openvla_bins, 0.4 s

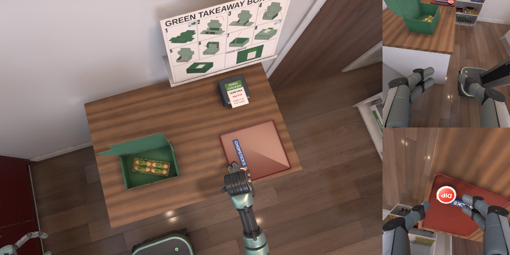R 210 198 1052, 26 7 96, -63 -74 23, 61, tips 0 -40 146, 12 38 146, -12 38 147. L -537 432 925, 69 -9 72, 35 91 -22, 46, tips 0 32 146, 12 -31 147, -12 -31 147. Base. Camera 1147, 0 -21 -98

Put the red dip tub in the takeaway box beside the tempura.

129 129 133 128 128 129 123 128 128 128 128 128 128 128 128 128 128 128 128 128 128 128 92 128 128 128 128 128 128 128 128 128 128 128 128
